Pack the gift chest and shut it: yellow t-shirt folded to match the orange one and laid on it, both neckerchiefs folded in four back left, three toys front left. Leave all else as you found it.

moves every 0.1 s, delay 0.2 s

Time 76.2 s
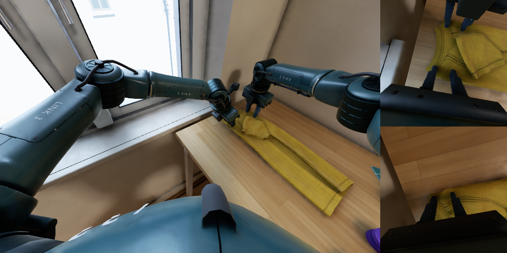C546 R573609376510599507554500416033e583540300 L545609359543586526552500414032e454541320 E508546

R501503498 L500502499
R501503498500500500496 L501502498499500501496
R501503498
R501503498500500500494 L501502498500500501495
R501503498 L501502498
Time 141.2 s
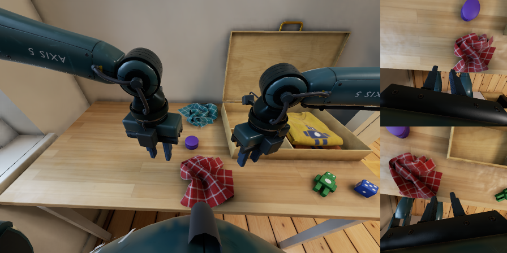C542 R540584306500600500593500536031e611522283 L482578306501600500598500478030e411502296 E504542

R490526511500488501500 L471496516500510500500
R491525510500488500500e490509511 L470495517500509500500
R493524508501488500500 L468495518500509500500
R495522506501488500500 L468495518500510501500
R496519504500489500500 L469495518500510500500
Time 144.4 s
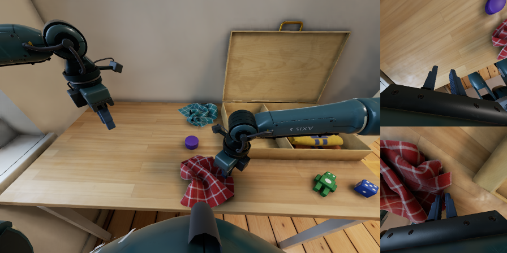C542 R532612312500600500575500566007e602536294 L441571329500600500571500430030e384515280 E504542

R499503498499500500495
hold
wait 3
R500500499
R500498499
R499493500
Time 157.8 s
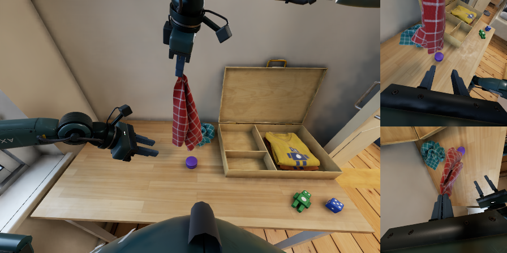C542 R493541352483593533486531406001e565497293 L472595325566569528540500408039e374536272 E504542

hold
hold
hold
hold
hold
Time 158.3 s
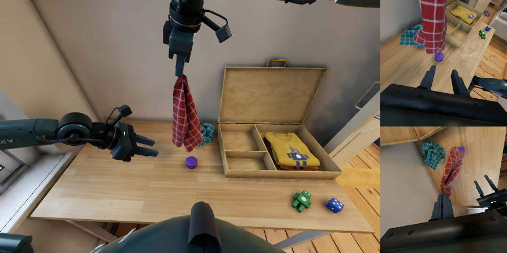C542 R493541352483593533486531406001e565497293 L472595325566569529540500408039e374536271 E504542

hold
hold
hold
hold
hold
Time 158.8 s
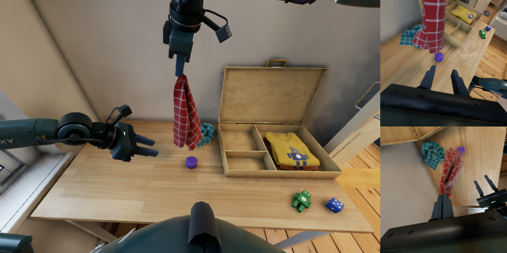C542 R493541352483593533486531406001e565497293 L472595325566569529540500408039e374536271 E504542

hold
hold
hold
hold
hold
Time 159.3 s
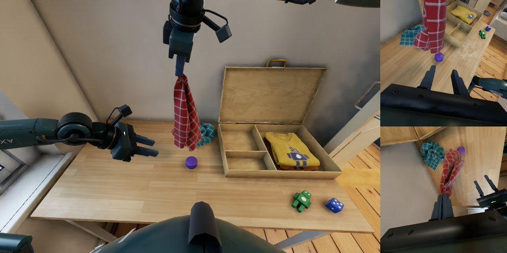C542 R493541352483593533486531406001e565497293 L472595325566569529540500408039e374536271 E504542

hold
hold
hold
hold
hold
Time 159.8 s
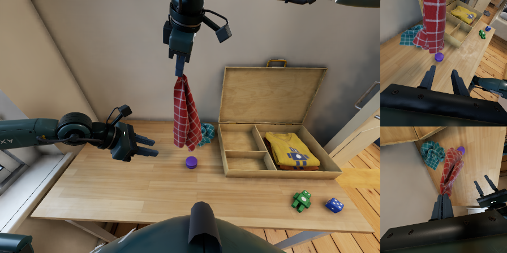C542 R493541352483593533486531406001e565497293 L472595325566569529540500408039e374536271 E504542

hold
hold
hold
L499500502500504499500
L498501504500509499500
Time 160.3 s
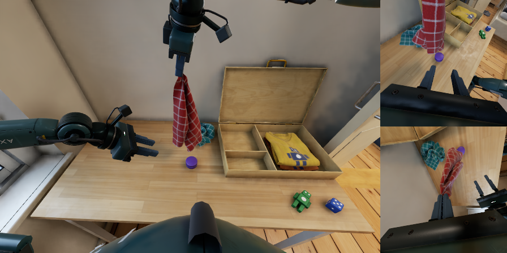C542 R493541352483593533486531406001e565497293 L472595325566569529540500408039e374536271 E504542

L496501507500511498500
L494501509501511498500
L493501512501511498500
L493501514501511498500
L493501514501511498500
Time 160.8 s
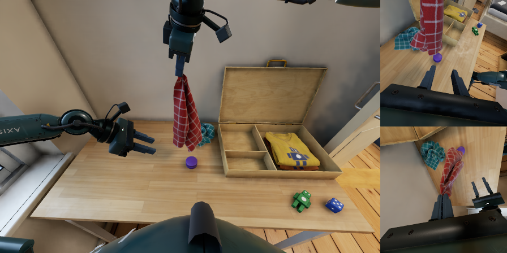C542 R493541352483593533486531406001e565497293 L470595329572567518525500403039e375538272 E504542

L494501514501511498500
L495502514501511498500
L498502513501511499500
L501502512500511498500
L504503512500510498500
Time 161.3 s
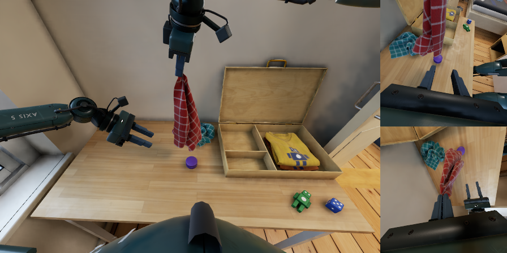C542 R493541352483593533486531406001e565497293 L467596336577564503504500400039e378541278 E504542

L507505512500510498500e516503522
L510506513500511498500
L511506513500511498500
L512506512500511498500
L511506510500511498500
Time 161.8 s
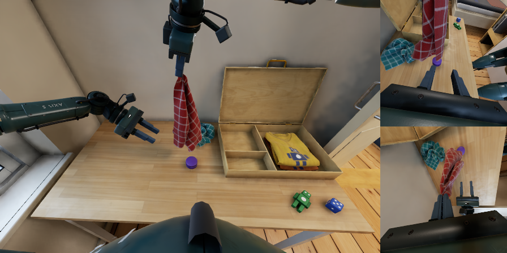C542 R493541352483593533486531406001e565497293 L471598343578561487484500401039e385543289 E504542

L510505509500510498500
L508504507499510498500
L506503504499510498500
L503501502500506498500
hold
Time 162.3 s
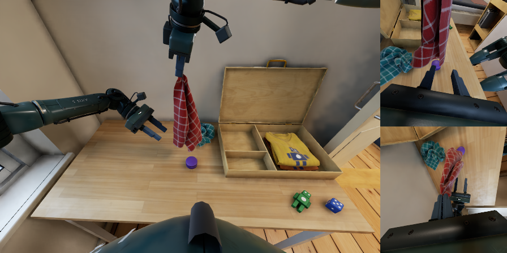C542 R493541352483593533486531406001e565497293 L476601347577558471465500406039e397548299 E504542

hold
hold
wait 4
L502502499
L504504499500501500497
L508507498
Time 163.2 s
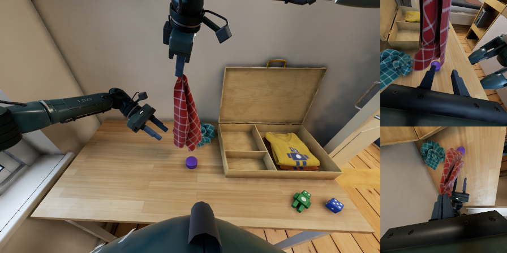C542 R493541352483593533486531406001e565497293 L476601347576557469462500407039e399549301 E504542

L511510497
L513512496
L514513496
L515514496
L515514496
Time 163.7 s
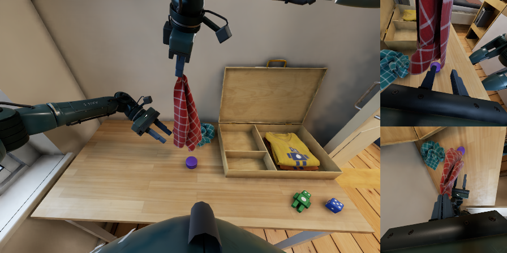C542 R493541352483593533486531406001e565497293 L481605346576557468461500408036e401551302 E504542

L514512496
L512511496
L508508498
L506505499
hold
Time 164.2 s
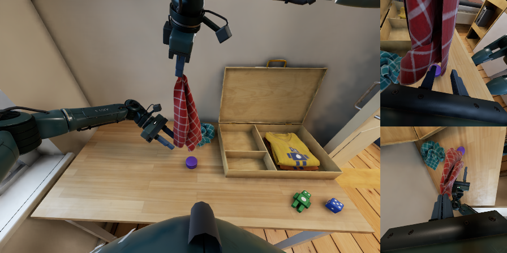C542 R493541352483593533486531406001e565497293 L488612344576556468461500408036e405555304 E504542

L501501500
L499500500500499501488e500495502
hold
L500500500500500500500
hold
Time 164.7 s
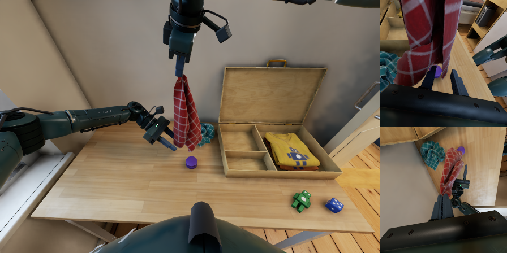C542 R493541352483593533486531406001e565497293 L490613344576557469462500408034e406555304 E504542

hold
hold
L500500500500500500490
hold
hold
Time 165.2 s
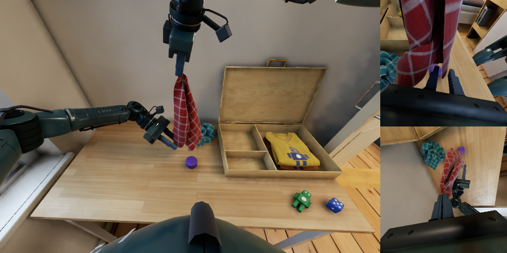C542 R493541352483593533486531406001e565497293 L490613344576557469462500408023e406554304 E504542

hold
L500500500500500500493
L500500500500500500493
hold
L500500500500500500495
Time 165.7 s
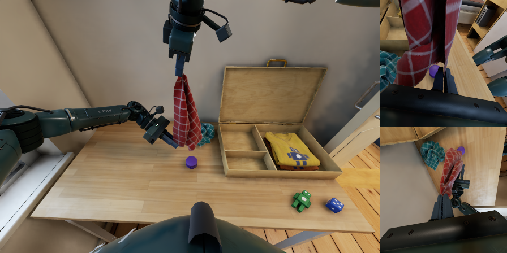C542 R493541352483593533486531406001e565497293 L490613344576557469462500408003e406554304 E504542

hold
hold
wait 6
R500500499499499500500 L496499500501499502500
R500501499499498500500 L492498500502497505500
R499502498499498500500 L487497500502497506500
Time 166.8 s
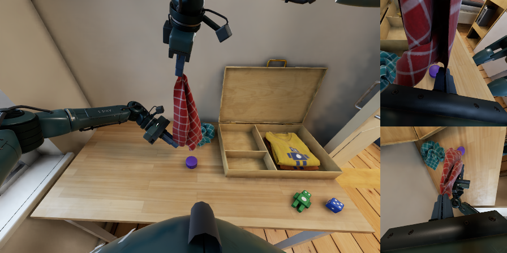C542 R493541352483593533486531406001e565497293 L490613344576557469462500408002e406554304 E504542

R499503496499498501500 L482496500502497506500
R499503495499497501500 L476495499501497505500
R499504495499497500500 L472493500501497505500
R498504495498498500500 L469493499502497506500
R498505494498498501500 L468492499502497506500
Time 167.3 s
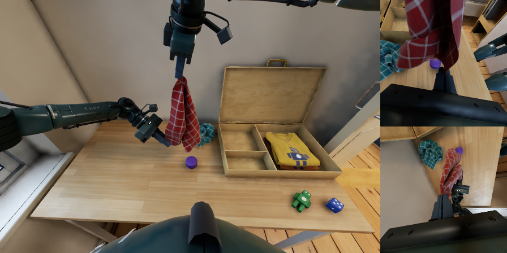C542 R493542351480593530490529405001e566498294 L480611343571565475467500406002e400549301 E504542

R498505493499497501500 L467492499502497506500
R498505493499497500500 L468491499501497506500
R498505494499498500500 L470490499501497505500e485487486
R498505494499498500500 L472491499501497505500
R499505494498497500500 L475490498502497506500
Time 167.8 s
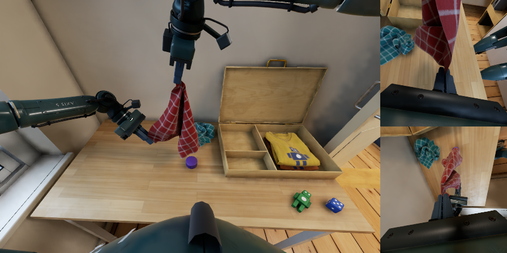C542 R492545347479594527495527404001e568499294 L463606343565574482473500404002e390543294 E504542

R498505494498496500500 L476489498502497508500
R498506494498496500500 L476487498501498508500
R498506493498497499500 L476485498501498508500
R498506493498497499500 L477484498501498508500
R498506492498496499500 L477483497501497508500
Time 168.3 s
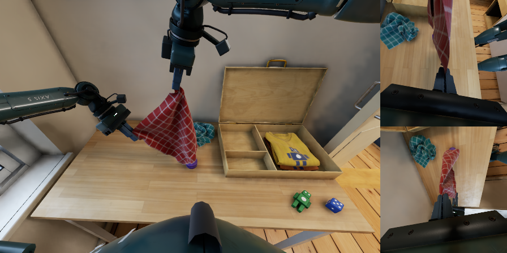C542 R491548344477595523501524403001e569500295 L450600342556582487477500403002e384538287 E504542

R498506493498496500500 L478482497501497507500
R498506493498497500500 L479481497501498507500
R498506493498497500500 L480481497502498508500
R498506493498496499500 L481482497502498508500e496489491
R498506493498496499500 L483482498501498508500
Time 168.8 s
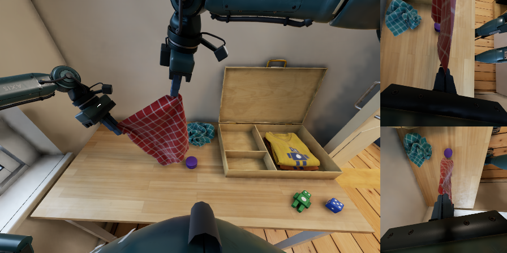C542 R490551340477596518507520402001e569502296 L438591341545589492482500402002e379533280 E504542

R498506493498496499500 L485482497501498508500
R498505494499497500500 L487483497501498507500
R498505494499497499500 L489482497501498506500
R498505494499497499500 L489481497500498507500
R498505494499497499500 L489480496500498507500
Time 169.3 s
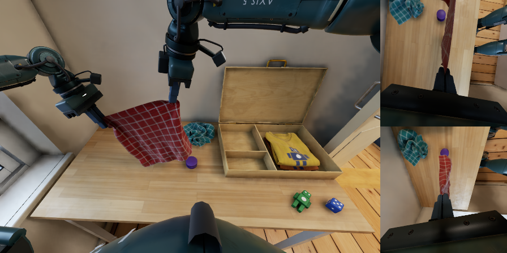C542 R489554337477596514514518402001e569503297 L429581340532595496486500401002e377529275 E504542

R498505494499497499500 L490479496501499507500
R498506493498497499500 L490479496501499507500
R498506493498496499500 L490480497500499507500
R499505494499496499500 L491481497500499506500
R499505494499497499500 L492482497501498506500
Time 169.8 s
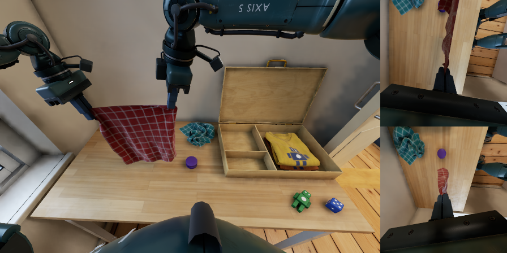C542 R488557334478597510520515403001e568504297 L424570338520598498488500401002e377526273 E504542

R499504495499497499500 L493483497501498507500
R499504496498497499500 L494486497500499507500
R499503497498497499500 L495488498500499507500
R500502498499497499500 L497491499501498507500
R500501498499497499500 L498494499501498506500e503492501
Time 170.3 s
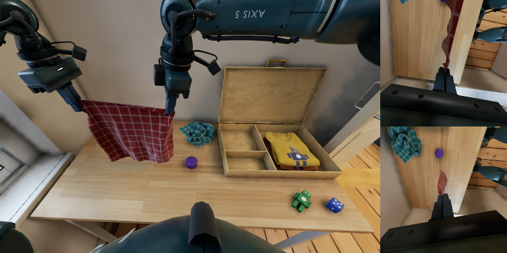C542 R487560331479598507526512404001e568505298 L420562336508600499491500400002e378522273 E504542

L499498499500499504500
R501500500500500499500
L499500500500500500500
L499500500
hold
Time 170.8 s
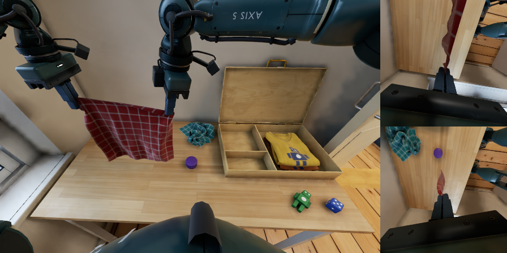C542 R486560330480598505529511405001e567506298 L419560336500600500492500400002e379519274 E504542

hold
hold
hold
hold
hold
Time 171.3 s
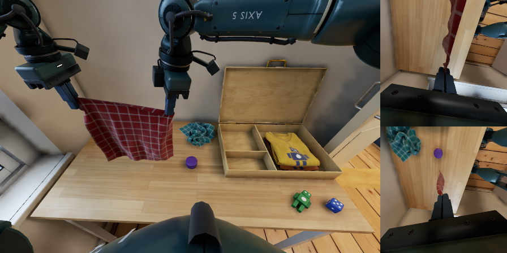C542 R486560330480598505529511405001e567506298 L419560336500600500492500400002e379519274 E504542

hold
hold
hold
hold
hold
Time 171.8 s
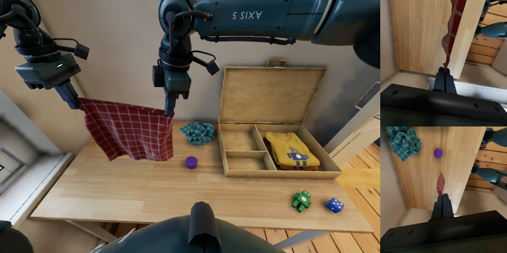C542 R486560330480598505529511405001e567506298 L419560336500600500492500400002e379519274 E504542

hold
hold
hold
hold
hold
